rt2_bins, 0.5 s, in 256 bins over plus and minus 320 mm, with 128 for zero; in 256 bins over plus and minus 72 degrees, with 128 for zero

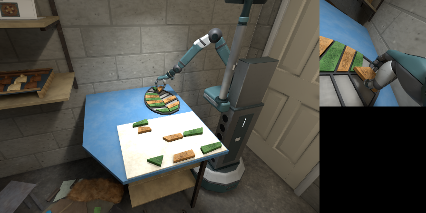R 379 486 75, 6 14 -99, 60 79 14, 37, tips 15 19 124, 21 72 126, 4 70 125. Base. Camera -842 915 711, 79 -28 -54, -32 -95 2

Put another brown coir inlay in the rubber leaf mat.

0 128 128 128 128 128 128 196 128 128 128 128 128 128 128 128 128 155 128 128
